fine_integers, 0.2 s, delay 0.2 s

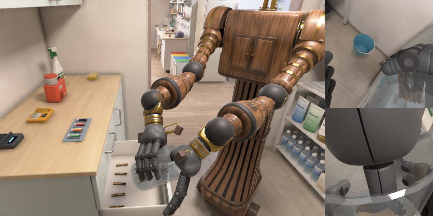R 843 17 478, 53 55 -65, 75 5 65, 76, tips 0 -52 144, 23 40 146, 0 42 147, -23 44 147. L 867 34 465, 68 -39 -62, -21 -91 35, 126, tips 0 78 144, 23 -74 147, 0 -74 147, -23 -74 147. Camera 1178 305 922, -69 -56 -46, -64 77 2
84343,1671,47843,16781,22016,12724,7610,0,-5157,14425,2303,4014,14645,0,4223,14651,-2303,4397,14670,86691,3426,46492,25039,-798,10710,12610,0,7848,14401,2303,-7406,14654,0,-7407,14654,-2303,-7407,14654

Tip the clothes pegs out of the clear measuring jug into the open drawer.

84309,1787,47926,16763,22017,12688,6155,0,-2860,14421,2303,2354,14380,0,2703,14463,-2303,2895,14490,86721,3617,46357,25189,-677,10699,12610,0,7480,14487,2303,-7410,14652,0,-7410,14652,-2303,-7410,14652
